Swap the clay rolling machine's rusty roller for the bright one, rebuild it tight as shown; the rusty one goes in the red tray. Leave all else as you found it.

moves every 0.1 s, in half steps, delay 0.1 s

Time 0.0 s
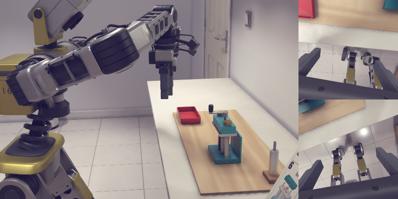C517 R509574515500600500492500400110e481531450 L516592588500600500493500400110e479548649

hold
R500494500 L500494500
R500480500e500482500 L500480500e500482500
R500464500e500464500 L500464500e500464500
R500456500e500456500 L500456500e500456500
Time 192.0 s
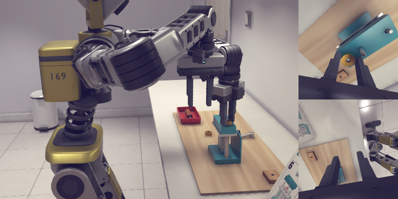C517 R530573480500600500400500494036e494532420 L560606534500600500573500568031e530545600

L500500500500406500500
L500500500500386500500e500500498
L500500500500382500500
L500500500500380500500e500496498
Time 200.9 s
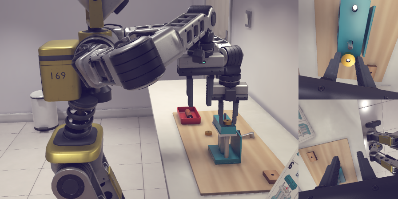C517 R530573480500600500400500494036e494532420 L560606534500600501600500498031e530541599

hold
hold
L500498500500508500500
L500498500500550500500
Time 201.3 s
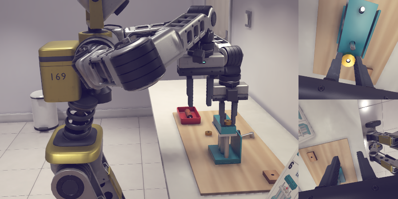C517 R530573480500600500400500494036e494532420 L560606534500600501600500507025e530539598

L500498500500594500500
L500500500500614500500
L500500500500618500500e499502504
L500500500500618502500
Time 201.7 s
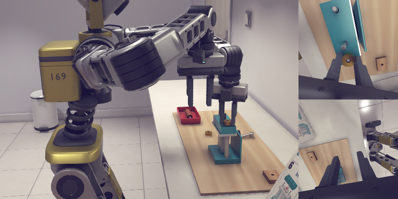C517 R530573480500600500400500494036e494532420 L560606534500600501581500441025e530541599

L500500500500620502500
L500500500500620502500
L500500500500618502500e500502500
L500500500500618502500
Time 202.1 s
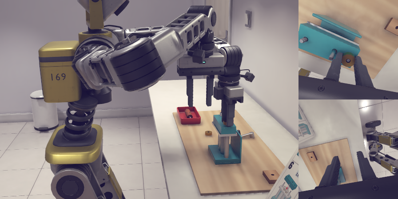C517 R530573480500600500400500494036e494532420 L560606534500600500504500400025e530543599

L500498500500620500500
L500498500500620500500e500500502
L500498500500618502500
L500498500500618502500
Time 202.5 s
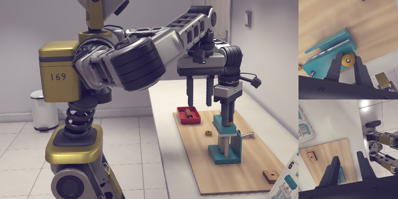C517 R530573480500600500400500494036e494533420 L560606534500600500424500435025e530543600

L500498500500618500500e500502500
L500500500500620500500
L500500500502620500500
L500500500502618500500e500500498
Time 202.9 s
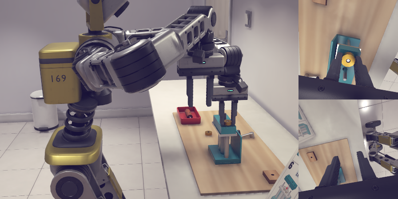C517 R530573480500600500400500494036e494533420 L560606534500600500400500508025e530544600

L500500500500618502500
L500500500501620502500
L500500500502620500500e501502496
L500500500500618500500
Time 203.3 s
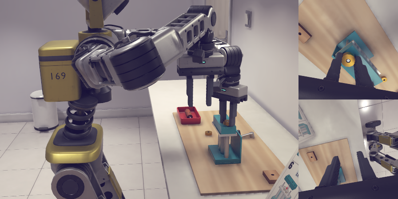C517 R530573480500600500400500495036e494532420 L560606534500600500444500583025e530545600

L500500500500618500500
Re500500502 L500500500502620500500e500500498
L500500500502612500500
L500500500500568500500
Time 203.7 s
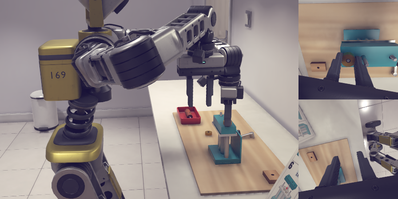C517 R530573480500600500400500495036e494531419 L560606534500600500530500595025e530546600

L500498500500524500500
hold
hold
hold
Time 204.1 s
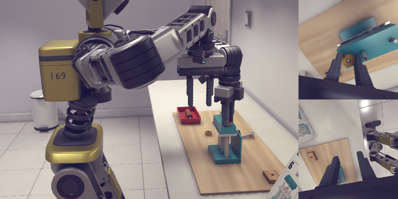C517 R530573480500600500400500494036e493531420 L560606534500600500558500582025e530546600

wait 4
L500496500500500500510
L500496500500500500506
hold
hold
L500502500502472500500
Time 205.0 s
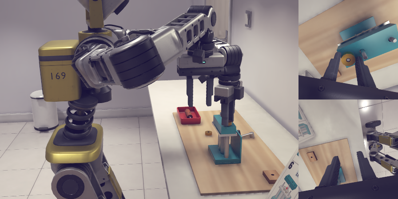C517 R530573480500600500400500494036e493531420 L560606534500600500558500582031e530546600

L500502500500426500500e501498496
Re502506500 L500500500500394500500
L500500500500382500500e500496498
L500500500500380500500
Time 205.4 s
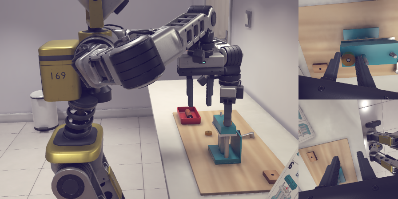C517 R530573480500600500400500494036e494532420 L560606534500600500502500600031e530545600

Re498498500 L500500500500382500500e500494500
L500502500500382500500
L500500500500382498500
L500498500500380498500e500496498
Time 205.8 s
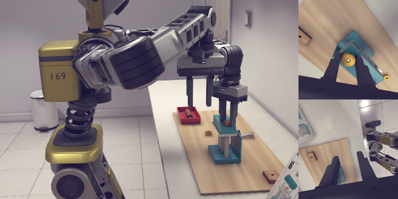C517 R530573480500600500400500494036e494532420 L560606534500600500423500564031e530545600

L500500500500380500500
L500500500500382500500e501494496
Re502504500 L500500500500382500500
L500500500500382500500e500494498
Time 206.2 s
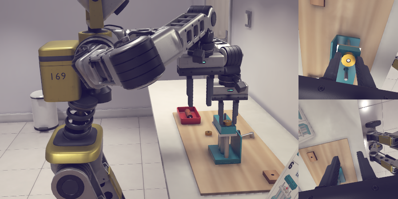C517 R530573480500600500400500494036e494531420 L560606534500600500400500491031e530544599

Re502506500 L498500500500382500500
L500500500500380500500e500494498
L500502500500380500500
L500498500500388498500e498490500
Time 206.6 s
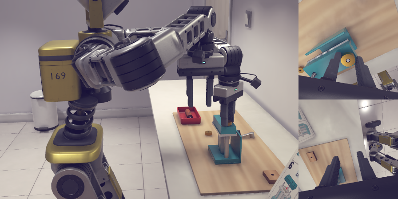C517 R530573480500600500400500494036e494532419 L560606534500600500445500416031e530543599

L498502500500402500500
L500498500500430500500
L502498500500468500500
L500500500500492500469
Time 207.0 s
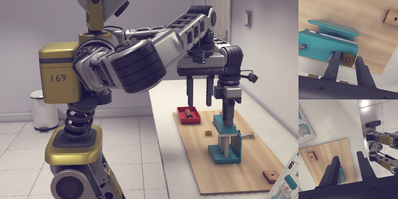C517 R530573480500600500400500494036e494533420 L560606534500600501516501401031e530542599

hold
hold
hold
L500500500500526500500
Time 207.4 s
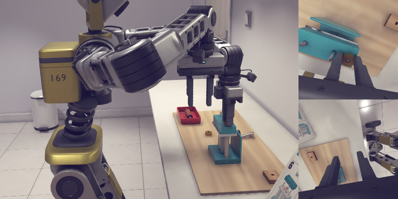C517 R530573480500600500400500494036e494533420 L560606534500600501517501402025e530542599

L500500500500568500500e500496502
L500500500500598500500
L500500500500608500500
L500500500500608500500
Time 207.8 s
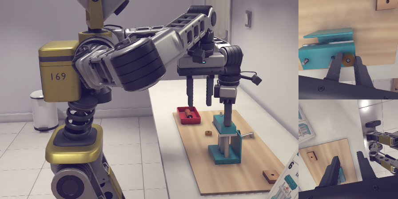C517 R530573480500600500400500495036e494533420 L560606534500600501454501411025e530543599

L500500500500608502500e500502502
L500500500500608502500
L500500500500608502500
L500500500500608502500e500500498
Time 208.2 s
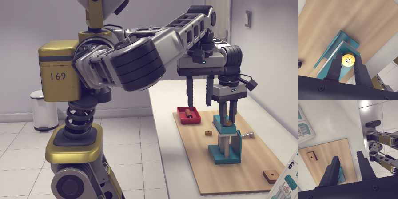C517 R530573480500600500400500494036e494532420 L560606534500600500404500472025e530544599

L500500500500610502500
L500500500500610500500
L500500500500608502500
L500500500500608502500e500502498
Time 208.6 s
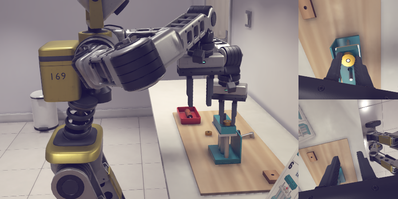C517 R530573480500600500400500494036e494532420 L560606534500600500414500552025e530545600

L502500500500608500500
L502500500500608500500
L502500500500610500500e500500498
L502500500500610500500
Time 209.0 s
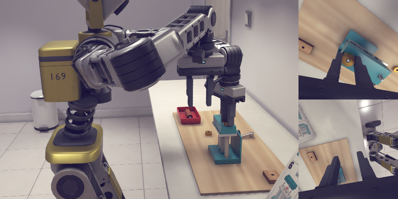C517 R530573480500600500400500494036e494532420 L560606534500600500470500595025e530545600

L502500500500608500500
L502500500500584500500
L502500500500542500500
hold
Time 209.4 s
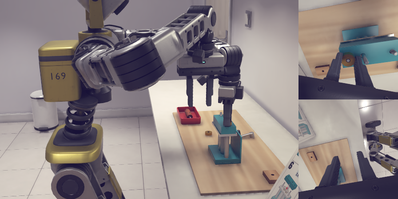C517 R530573480500600500400500494036e494532420 L560606534500600500536500593025e530546600

hold
L502500499500500500510
L502500499500500500506
hold
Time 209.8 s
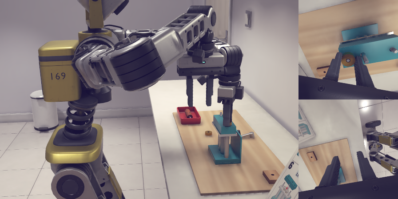C517 R530573480500600500400500494036e494532420 L560606534500600500537500593035e530546600

L498500500
L498496501
L500478500
L500454500e500470498
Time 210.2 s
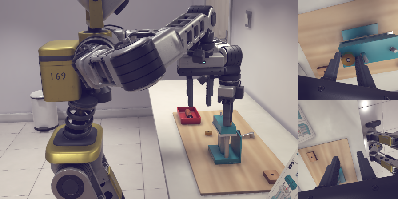C517 R530573480500600500400500494036e494532420 L560605534500600500537500593031e530546600

L500432500e498460500
L499420506500496500500e497458503
L498420526500482500500e494460523
L496428549500468500503e491462543
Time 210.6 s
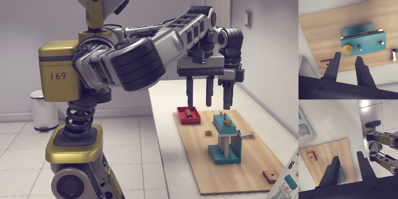C517 R530573480500600500400500495036e494532420 L560588536500600500532500595031e530536602

L494456560500460500500e489472553
L493480562500456500505
L494500566500452500500
L493516572502446500500
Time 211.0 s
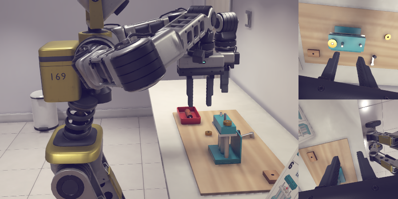C517 R530573480500600500400500494036e494532420 L558582550501600500499500600036e527533615

L492540583501432502500
L492562591500416502500e472524582
L491582588500410500500
L491592580500412500503
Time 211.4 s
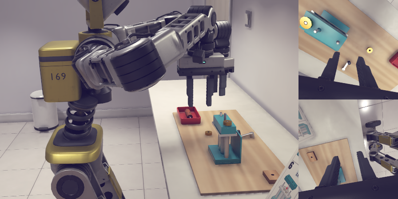C517 R530573480500600500400500494036e494532420 L557592567500600500450500587036e523536628

L493598572500416500500
L495600571502416500500
L493600570502416500500e472536540
L494596566500420500500
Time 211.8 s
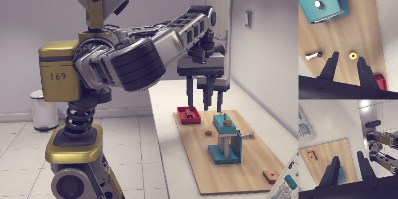C517 R530573480500600500400500494036e494532420 L555614583500600500408500539039e516546641

L495580554500434500500
L496558540500452498500
L497530522500474498500
hold
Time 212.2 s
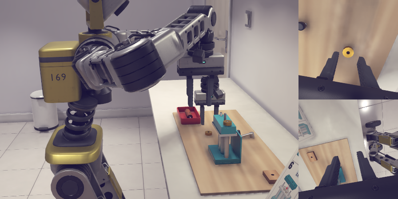C517 R530573480500600500400500494036e494533420 L554630594500600500400500495039e510553647

L500500500
hold
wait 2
L500524500
L500546498
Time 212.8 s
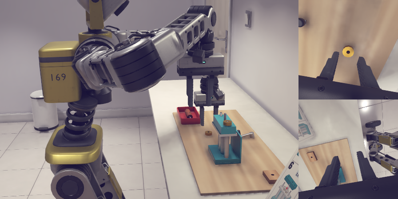C517 R530573480500600500400500494036e494533420 L554630594500600500400500495039e511554647

L500544500
L500528500
L500514500500500500500
L500508500500500500461
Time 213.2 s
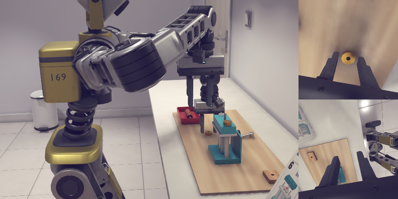C517 R530573480500600500400500494036e494533420 L554638594500600500400500495039e511558646

hold
hold
L500500500
L500496500
L500476500
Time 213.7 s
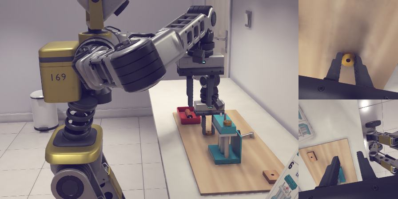C517 R530573480500600500400500494036e494533420 L554639594500600500400500495025e511558646

L500452498500494500500
L503436488500468500500e501470502
L503432480500438500500e507470496
L503436472500416500500e510472492
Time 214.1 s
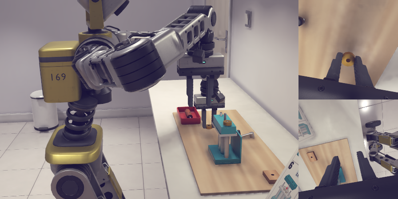C517 R530573480500600500400500494036e494532420 L554630593500600500401500484025e511554647

L504444468500402500500e514478487
L506446466500396500500e514480485
L504448468500396500500e514484483
L504450468500396500500e517482481
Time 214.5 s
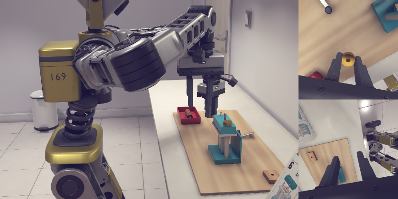C517 R530573480500600500400500494036e494532420 L555617586500600500435501424025e514549644

L504452466500396500500e515478479
L505454464500396500500e516476477
L505458462500396500500
L506462460500396500500
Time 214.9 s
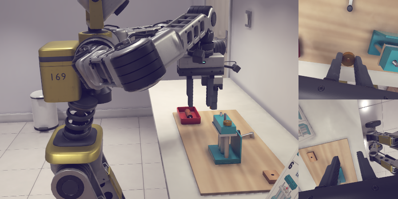C517 R530573480500600500400500494036e494533420 L556606579500600501508501400025e517544639

L504466458500396500500
L505472454500396498500e519480464
L506476452500398498500e520482460
L508482450498398500500e518488461
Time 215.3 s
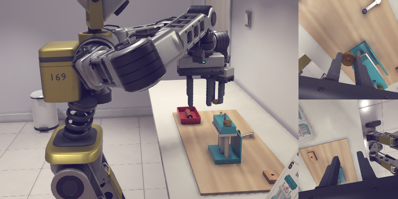C517 R530573480500600500400500494036e494532420 L557598568500600501582500443025e523540630

L507490448498400500500e516488459
L505494454500416498500
L504496466500438498500
L502498482500466500500
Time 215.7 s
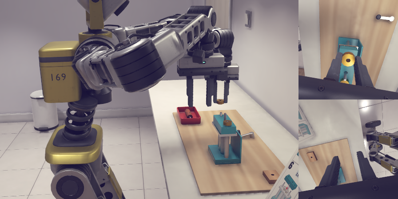C517 R530573480500600500400500494036e494533420 L558596559500600500600500501025e525538623

hold
hold
hold
L500502500500500500500
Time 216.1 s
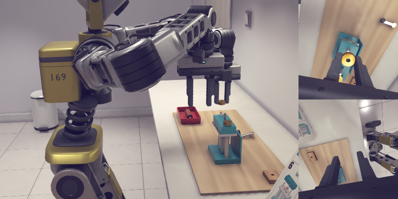C517 R530573480500600500400500494036e494533420 L559596556500600500599500516025e526538621

L500504500
L500516500
L500530502
L500530502
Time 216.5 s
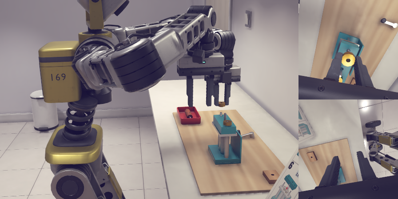C517 R530573480500600500400500494036e494533420 L559600556500600501599500516025e526540621

L500522500
L500516500
L500514500
L500514500
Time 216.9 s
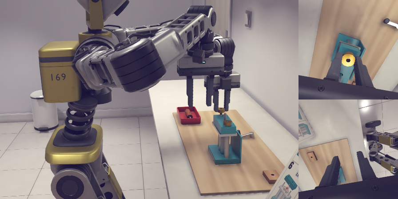C517 R530573480500600500400500494036e494533420 L559604556500600500599500516025e526542621

L500512500500508500500
L500506500500548500500
L500502500500592500500e500500500
L500502500500614500500
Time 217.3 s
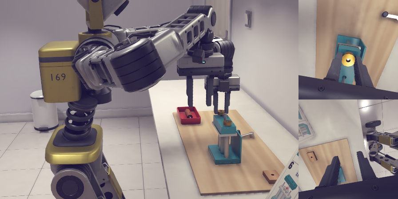C517 R530573480500600500400500494036e494533420 L559605556500600500598500480025e526543621

L500502500500618500500
L500502500500616502500e500502500
L500502500500616502500
L500502500500618500500
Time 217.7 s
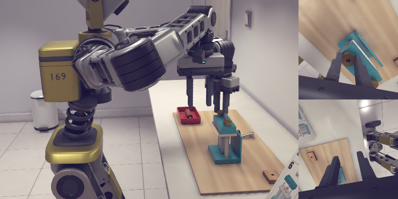C517 R530573480500600500400500494036e494532420 L559605556500600500557500418025e526543621

L500502500500618500500
L500502500500616500500e500500500
L500502500500616500500
L500502500502618500500
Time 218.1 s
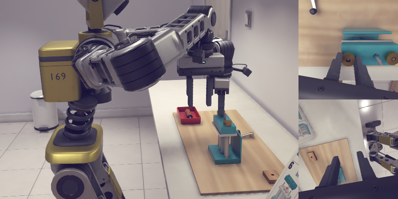C517 R530573480500600500400500494036e494532420 L558605556500600500472500404025e526544621

L500502500500618500500e500500500
L500502500500618500500
L500502500502618500500
L500502500500616500500
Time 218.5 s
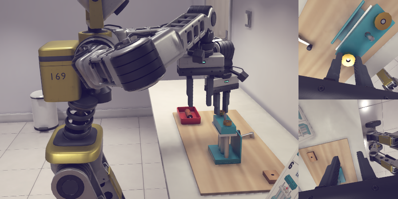C517 R530573480500600500400500494036e494532420 L559605556500600500404500472025e526545621

L500502500500616500500e500502500
L500502500502618500500
L500502500500618500500e500496498
L500502500500618500500
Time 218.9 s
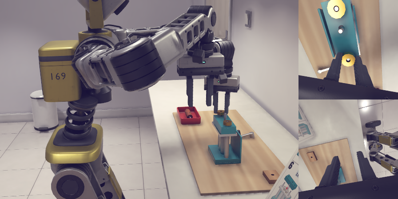C517 R530573480500600500400500494036e494533420 L559605556500600500418500557025e526545621

L500502500500616500500
L500502500500616502500
L500502500500618500500e500500500
L500502500500618500500
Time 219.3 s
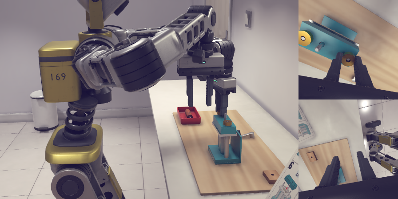C517 R530573480500600500400500494036e494532420 L559605556500600500492500600025e526545621

L500502500500618500500
L500502500500618500500e500500498
L500502500500608500500
L500502500500568500500
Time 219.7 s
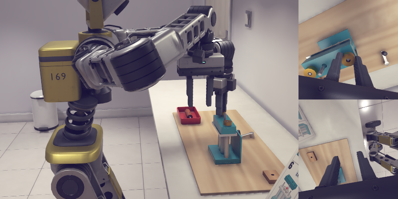C517 R530573480500600500400500494036e494533420 L559605556500600500563500577025e526546621

hold
hold
hold
L500502500500500500510
L500502500500500500506
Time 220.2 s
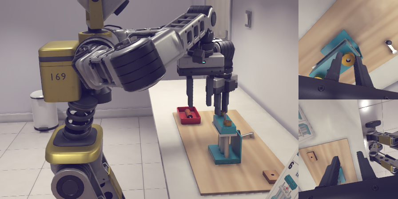C517 R530573480500600500400500494036e494533420 L559605556500600500577500563025e526546621

hold
hold
L500500500500472500500
L500500500500424500500
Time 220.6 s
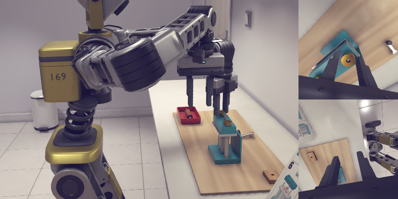C517 R530573480500600500400500494036e494533420 L559606556500600500577500563035e526546621

L502500500500392500500e500494498
L500500500500384500500
L500500500500382500500
L500500500500382500500
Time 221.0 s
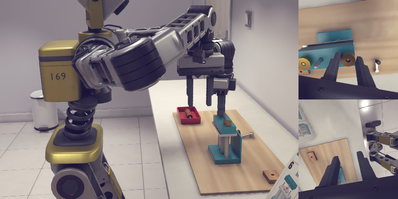C517 R530573480500600500400500494036e494532420 L559606556500600500507500600031e526546621

L500500500500380500500e500494498
L500500500502380500500
L500500500502382500500
L500500500500382500500
